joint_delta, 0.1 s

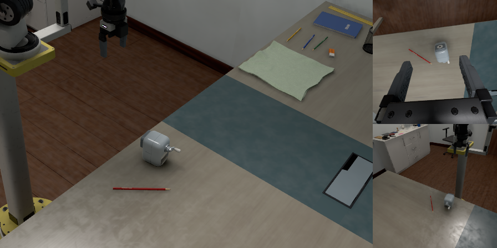R joints -25 -2 132 0 50 25, 382 124 342, 0 0 -100, 0 100 0, 68. Camera 1213 -759 1100, -41 65 -64, 79 60 10

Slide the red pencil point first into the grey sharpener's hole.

hold
